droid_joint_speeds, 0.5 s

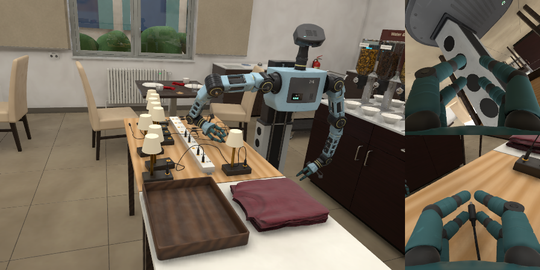R joints -16 91 -114 88 -128 -102 -112, 19 -424 862, 71 60 -36, 64 -77 0, 4, tips 18 -10 131, 19 10 131, -19 13 132, -19 -13 132. L joints -6 33 -98 33 7 51 -146, -27 223 508, -10 -77 -63, 66 -53 53, 17, tips 19 17 131, 19 -17 131, -19 -16 131, -19 17 131. Torso joints 702. Base. Camera 1447 -1061 1465, -88 32 -36, 31 95 7

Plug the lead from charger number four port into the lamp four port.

[-0.03, 0.33, 0.01, 0.27, -0.16, 0.17, -0.05, 0.96, 0.000, 0.000, 0.000, 0.000, 0.000, 0.000, 0.000, -0.004, -0.001, 0.000, 0.003, -0.002, 0.00, 0.00, 0.00, -0.01, 0.00, 0.00, 0.00, 0.84, 0.000, 0.000, 0.000, 0.000, 0.000, 0.000, 0.000, 0.000, 0.000, 0.000, 0.000, 0.000, 0.000, 0.000, 0.000, 0.000]
